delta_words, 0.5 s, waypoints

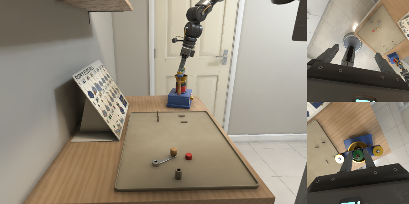R 154 203 1126, -25 97 7, 27 0 96, 33. L 240 -157 423, 0 100 0, -51 0 86, 110. Base. Camera 1275, 0 34 94, 100 1 0

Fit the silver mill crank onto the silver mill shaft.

R right 5 up 16 near 2 cw 1 open 7 L right 0 B500500500
